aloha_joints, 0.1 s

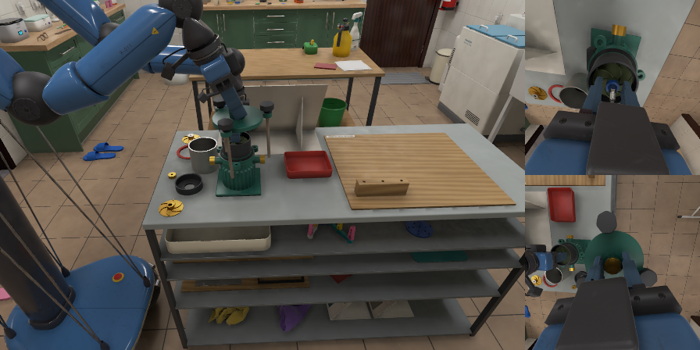R joints -14 34 89 0 -100 0, 671 -72 386, 38 10 -92, 24 -97 0, 36. L joints -6 37 51 0 -88 6, 641 160 190, 0 0 -100, 0 -100 0, 35. Torso joints 845. Base. Camera 729 -718 682, -1 80 -59, 100 0 -1
[-0.097, 0.643, 0.896, 0.002, -1.540, 0.097, 0.38, -0.236, 0.595, 1.556, 0.008, -1.747, -0.005, 0.38, 0.845, 0.000, 0.000, 0.000]

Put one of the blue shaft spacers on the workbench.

[-0.097, 0.643, 0.897, 0.002, -1.539, 0.101, 0.38, -0.237, 0.594, 1.564, 0.007, -1.751, -0.004, 0.00, 0.845, 0.000, 0.000, 0.000]
